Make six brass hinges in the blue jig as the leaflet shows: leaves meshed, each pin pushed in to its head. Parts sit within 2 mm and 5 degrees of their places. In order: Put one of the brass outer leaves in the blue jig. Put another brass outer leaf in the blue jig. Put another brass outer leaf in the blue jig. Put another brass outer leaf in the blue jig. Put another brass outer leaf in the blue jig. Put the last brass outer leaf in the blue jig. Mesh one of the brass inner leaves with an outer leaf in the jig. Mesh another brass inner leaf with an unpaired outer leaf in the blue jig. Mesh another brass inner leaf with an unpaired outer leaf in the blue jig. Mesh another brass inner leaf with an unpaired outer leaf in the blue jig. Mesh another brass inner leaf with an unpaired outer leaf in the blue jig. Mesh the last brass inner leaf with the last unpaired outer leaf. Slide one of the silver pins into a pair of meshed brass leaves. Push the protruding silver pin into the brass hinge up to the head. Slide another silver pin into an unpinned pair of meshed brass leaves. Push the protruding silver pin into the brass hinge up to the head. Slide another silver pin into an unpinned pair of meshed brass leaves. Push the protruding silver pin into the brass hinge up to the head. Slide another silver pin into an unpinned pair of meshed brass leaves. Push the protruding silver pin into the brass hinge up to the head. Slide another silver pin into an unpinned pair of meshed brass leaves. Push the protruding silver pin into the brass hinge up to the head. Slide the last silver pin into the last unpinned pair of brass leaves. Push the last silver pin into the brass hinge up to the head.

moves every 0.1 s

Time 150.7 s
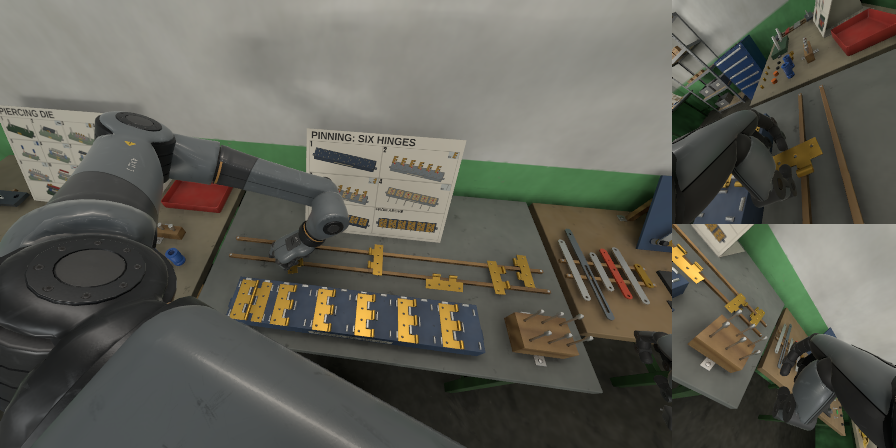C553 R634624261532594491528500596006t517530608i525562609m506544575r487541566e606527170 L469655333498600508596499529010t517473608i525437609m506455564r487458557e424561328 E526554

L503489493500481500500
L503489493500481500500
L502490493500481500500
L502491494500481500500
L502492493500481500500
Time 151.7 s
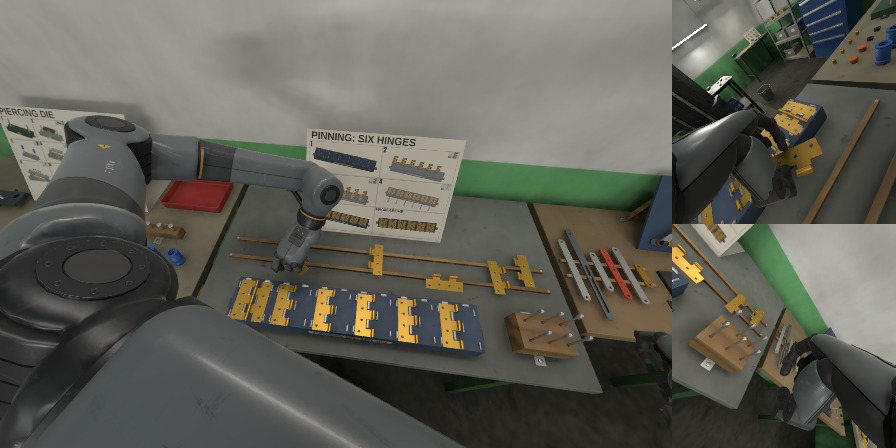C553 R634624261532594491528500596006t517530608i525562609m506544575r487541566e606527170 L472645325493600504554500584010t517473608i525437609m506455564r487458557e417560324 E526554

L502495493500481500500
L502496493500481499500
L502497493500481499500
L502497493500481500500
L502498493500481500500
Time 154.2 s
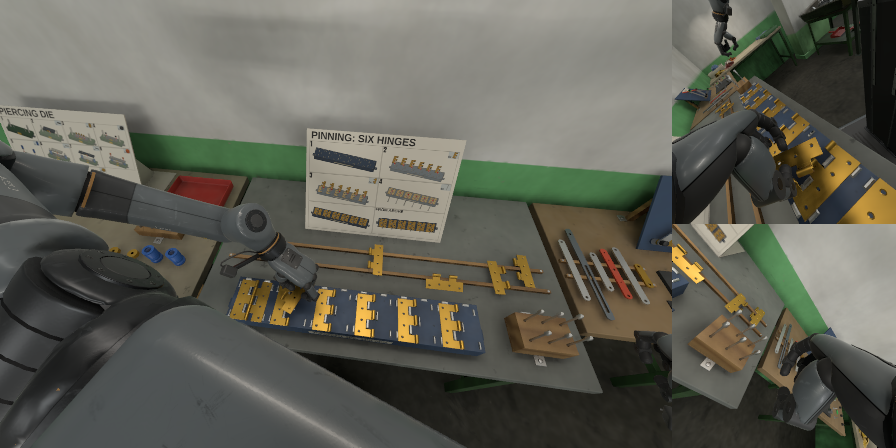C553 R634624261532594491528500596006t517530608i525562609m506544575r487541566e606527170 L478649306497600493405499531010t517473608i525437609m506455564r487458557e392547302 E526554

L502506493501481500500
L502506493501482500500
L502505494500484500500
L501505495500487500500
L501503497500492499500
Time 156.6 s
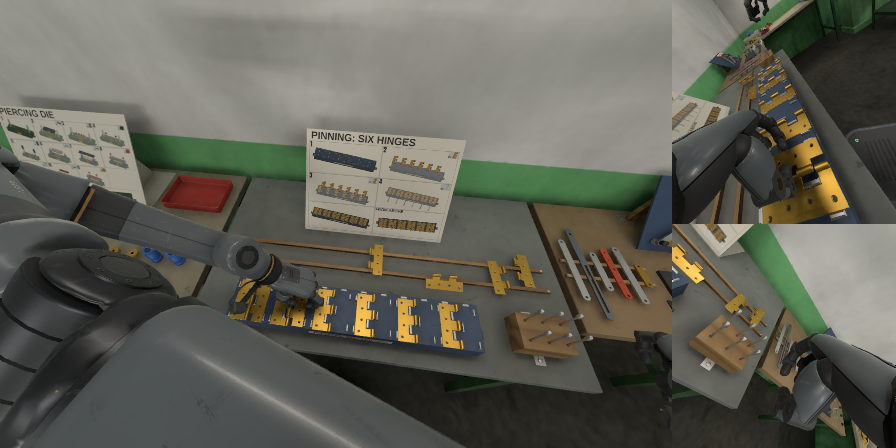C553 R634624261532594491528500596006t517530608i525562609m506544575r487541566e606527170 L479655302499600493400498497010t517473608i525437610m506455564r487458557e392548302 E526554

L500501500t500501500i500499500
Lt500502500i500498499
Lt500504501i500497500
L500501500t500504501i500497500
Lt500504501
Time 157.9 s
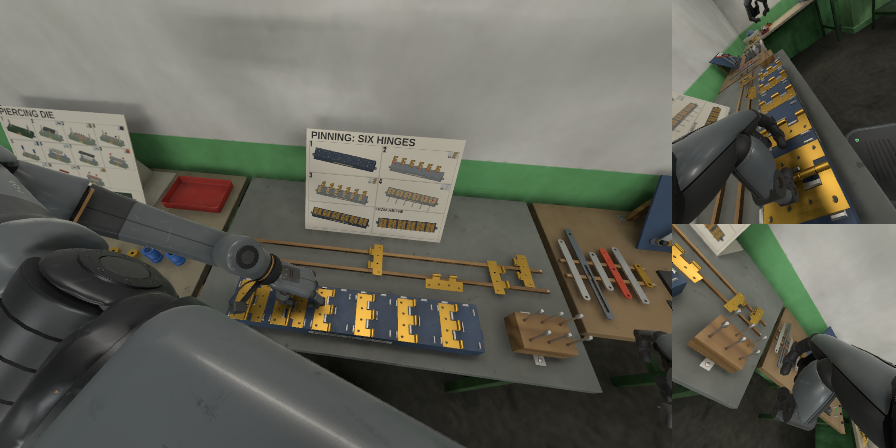C553 R634624261532594490530500596010t517528608i526565609m506544575r487541566e606527171 L479655302498600494400498497017t517477608i526433609m506455564r487458557e392548302 E526554

R499500509501506501500t500494500 L498492502
R500499514501510502500 L497484506
R500499519501514503500 L493476514t500497500i500499500m500501504r500501504
R500500522502516504500 L488471523t500496499m500500506r500501505
R500500525502517504500 L482469531m500500506r500501505
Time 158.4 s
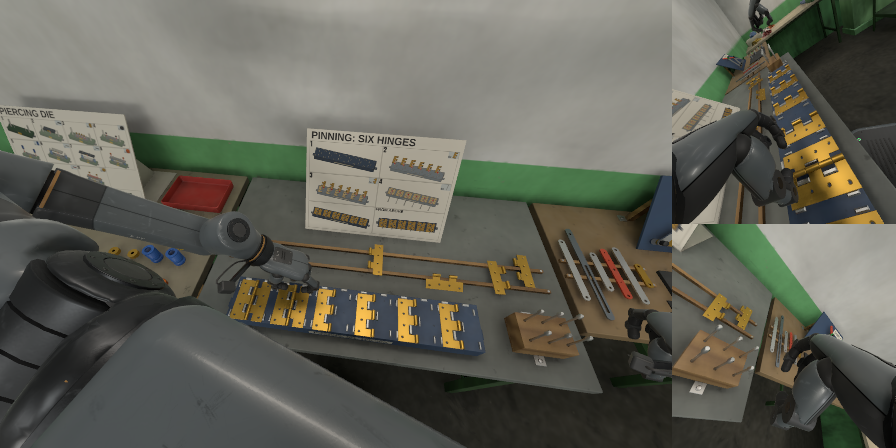C553 R634624270524596486550500586016t517524608i526569609m506544575r487541566e613527181 L475644310498600493400498497016t517477608i526432609m506456568r487459561e390538297 E526554

R499500525502518504500 L478470539m500500506r500501505
R499500525503518503500 L477472543m500500505r500501505
R499500524503518503500 L475475546
R499500524503517503500 L474478547m500500502
R499500524503517503500 L474480547
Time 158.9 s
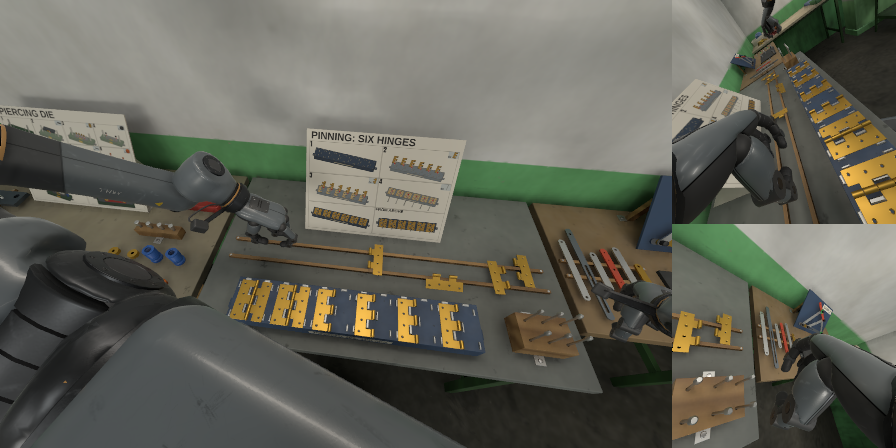C553 R633625283513598485576500565016t517524608i526569609m506544575r487541566e620526200 L462630333499600493400499498015t517476608i526432609m506456574r487460566e391526292 E526554

R499500524503517503500e505498535 L475481545
R499500523504518503500e503498534 L478484540
R499501523504518502500 L483488531
R499503524504518502500 L488492520
R499505523504517502500 L494495510
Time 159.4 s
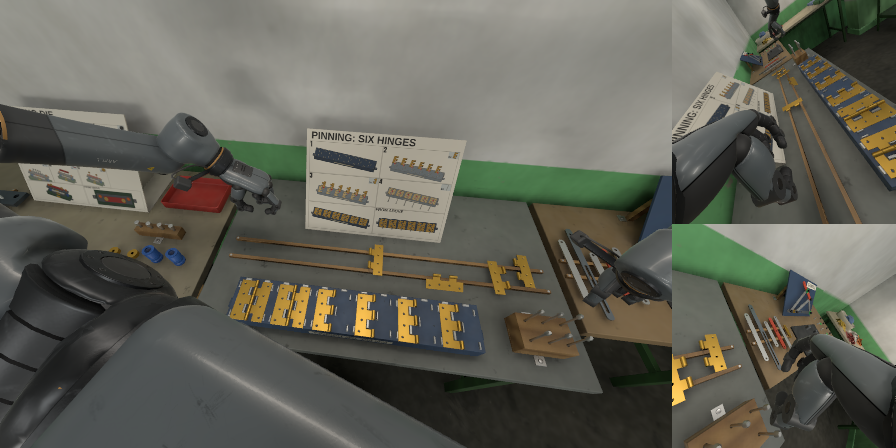C553 R633625295504599489592500540016t517524608i526569609m506544575r487541566e622527218 L453623349499600493400499497015t517476608i526432609m506456575r487460567e391527294 E526554

R500508523505517501500 L498498504
R499512523505518501500
R498516523505518501500
R498520524504517501500
R499525524504517500500
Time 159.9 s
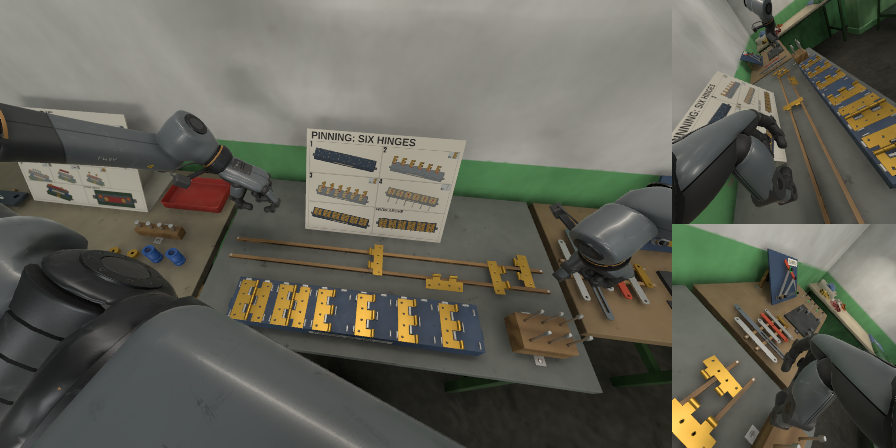C553 R632634309499600497600501504016t517523608i526569609m506544575r487541566e621533236 L453623350498600493400498497015t517476608i526432609m506456575r487460567e391528294 E526554

R499529523505518500500
R499533523505518499500
R498534522505516499500
R498534519504514499500
R499527515504511499500
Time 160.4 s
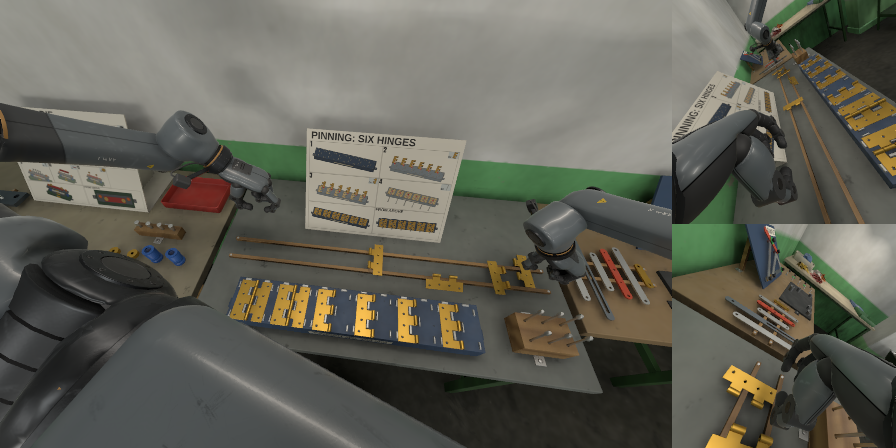C553 R631652321501600505597500475016t517523608i526569609m506544575r487541566e614549253 L453623350498600493400498497015t517476608i526432609m506456575r487460567e391528294 E526554

R499518510503508499500
R500510505
R500504501501501500500
R500500500
hold
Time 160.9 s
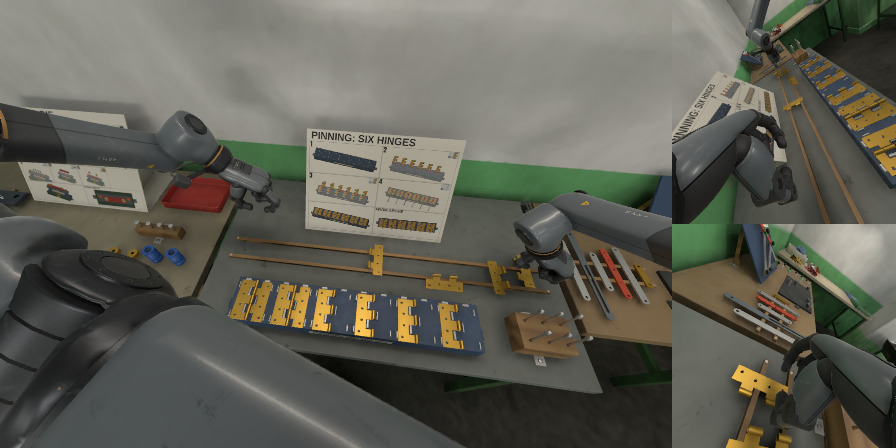C553 R631656323502600507595501469016t517523608i526569609m506544575r487541566e611554257 L453623350498600493400498497015t517476608i526432609m506456575r487460567e391528294 E526554

hold
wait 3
R503506503
R505513506
R506520508
R507523508
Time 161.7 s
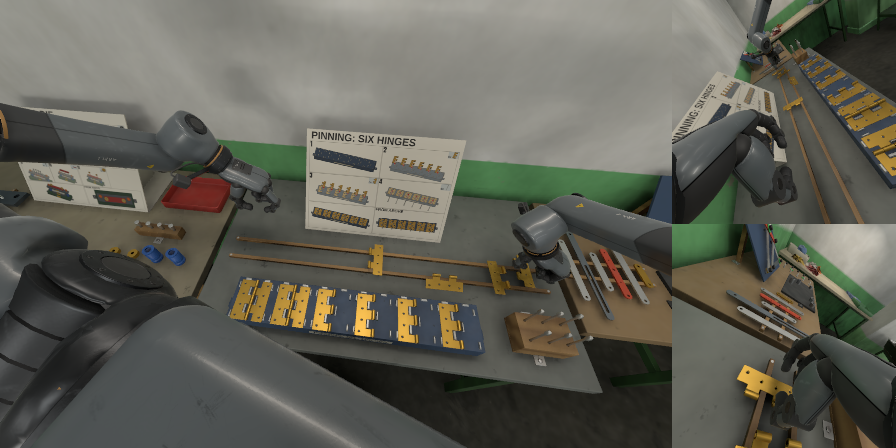C553 R633660325502600507595501469016t517523608i526569609m506544575r487541566e608558259 L453623350498600493400498497015t517476608i526432609m506456575r487460567e391528294 E526554

R505520505
R502513502
R500507500
R500503500
R499502500
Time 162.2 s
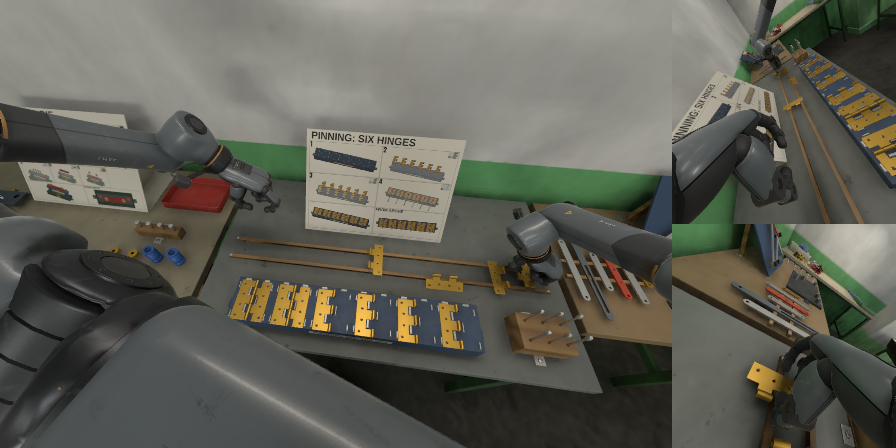C553 R634667326502600507595501469016t517523608i526569609m506544575r487541566e605564261 L453623350498600493400498497015t517476608i526432609m506456575r487460567e391528294 E526554

hold
hold
Rt500505500i499495500
hold
hold
R500501499i499495500
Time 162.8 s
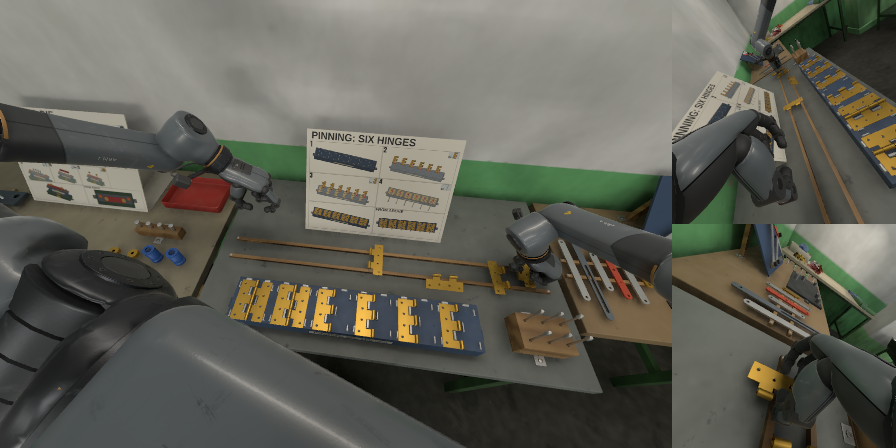C553 R634667327502600507595501470010t517528607i526564609m506544575r487541566e605564261 L453623350499600493400498497015t517476608i526432609m506456575r487460567e391528294 E526554

Ri499495500
Rt500498500i500499500
Rt501501498i500498498m500500498r500500499
Rt501504498i500496497m500500497r500500497
Rt501505498
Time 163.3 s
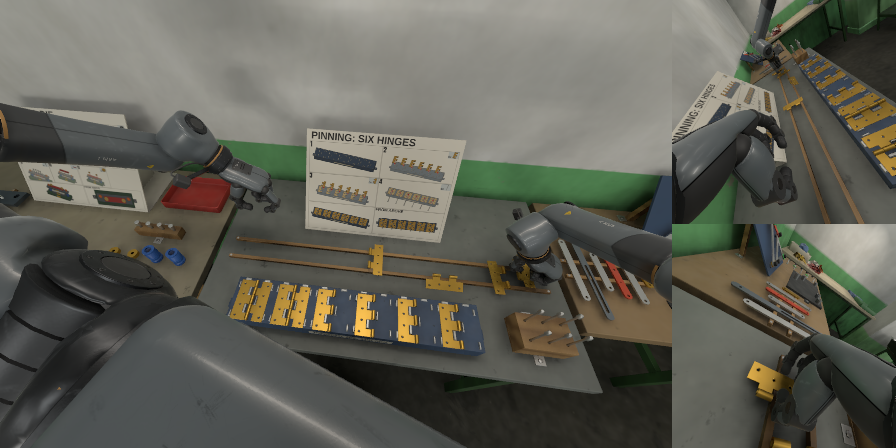C553 R634667326502600507595501470010t517527607i525563609m506544573r487541565e605564261 L453623350498600493400498497015t517476608i526432609m506456575r487460567e391528294 E526554

Rt501506499i500494498m500500497r500500497
Rm500500497r500500497
Rm500500497
R500501500m500500497r500500497
R500499500
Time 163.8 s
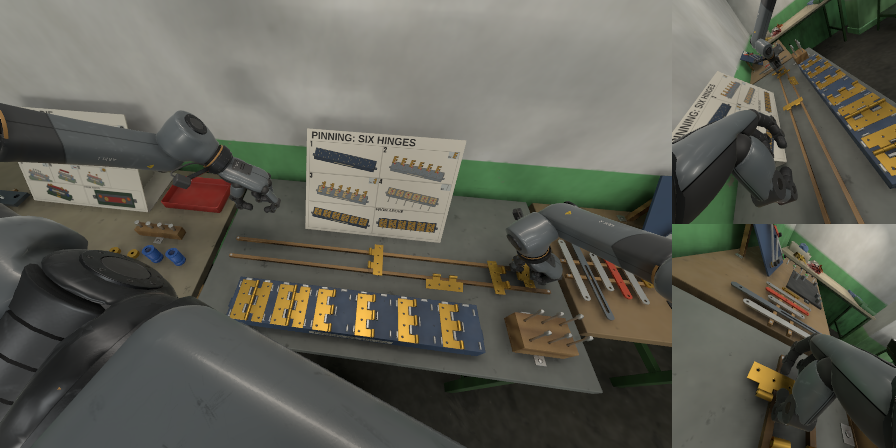C553 R634667326502600507595501470010t517527608i525563609m506544569r487541561e605564261 L453623350498600493400498497015t517476608i526432609m506456575r487460567e391528294 E526554

R500497500m500500497r500501497
R498491499
R495482497t501506497m500500497r500501498
R488474494
R479469490499500500500
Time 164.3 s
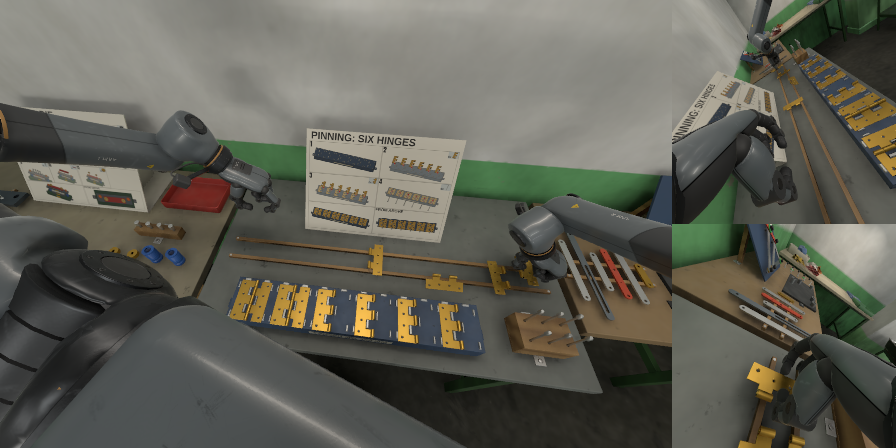C553 R630658325502600507595501470010t517527608i525563609m506544565r487542557e608558259 L452623350498600493400498497015t517476608i526432609m506456575r487460567e391528294 E526554

R470468487m500501498r500501499
R463469484
R457474481499499500500
R454481479
R452488478
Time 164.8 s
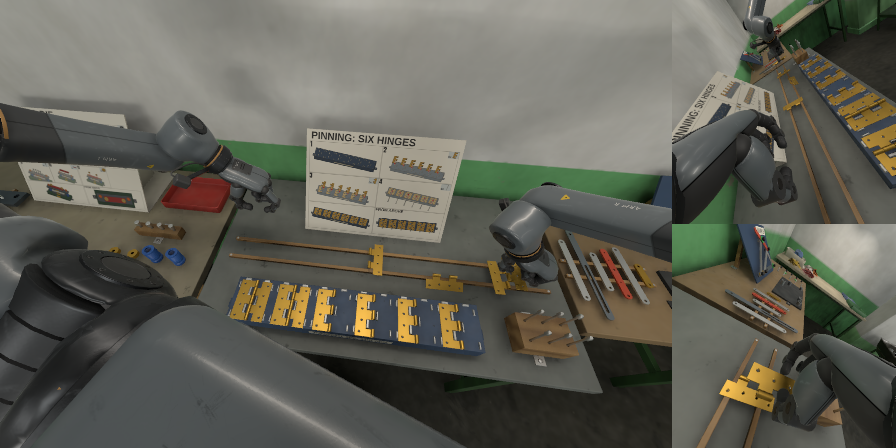C553 R609645315502600507596500471010t517527608i525563609m506545563r486543557e613546255 L453623350498600493400498497015t517476608i526432609m506456575r487460567e391528294 E526554

R450494477
R449498477
R449500477499499500500
R449501478
R449503478
